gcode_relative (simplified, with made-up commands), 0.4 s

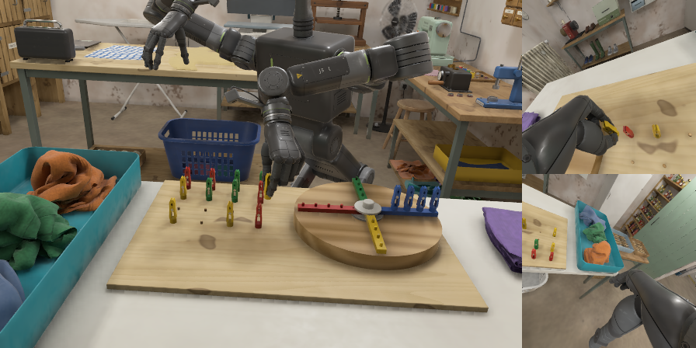R 437 -186 273, 0 0 -100, 100 0 0, 96, tips 15 -12 123, 21 106 124, 4 106 125, -13 107 122, -28 104 102. L 594 297 101, 15 -7 -99, -48 -88 -1, 1, tips 15 -34 124, 16 -55 126, 6 -44 68, -10 -40 60, -21 -40 54. Base. Camera 1253 773 510, -72 -55 -42, -62 78 4

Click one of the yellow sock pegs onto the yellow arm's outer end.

T1 G91 G1 X0.1 Y0.3 Z0.0
T2 G91 G1 X-11.7 Y81.8 Z2.7 A0.3 B-0.4 C25.4 S0.0
T2 M100 (thumb) 0.1 -2.0 -1.1
T2 M100 (index) 0.7 1.7 -1.0
T2 M100 (middle) 0.0 -0.1 -2.7
T2 M100 (ring) 0.2 -1.0 -2.5
T2 M100 (little) -0.7 -1.0 -2.2
